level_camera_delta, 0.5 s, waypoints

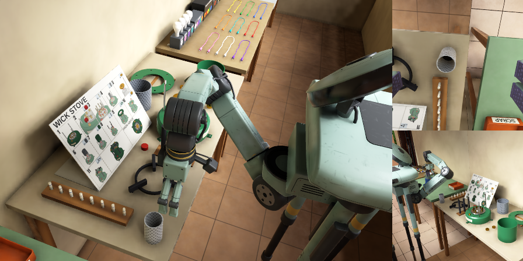R 16 642 475, 0 100 0, -25 0 -97, 120. Base. Camera 959, 7 67 74, 99 -10 0

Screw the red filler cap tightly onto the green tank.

R500500500500500500501 B539590392
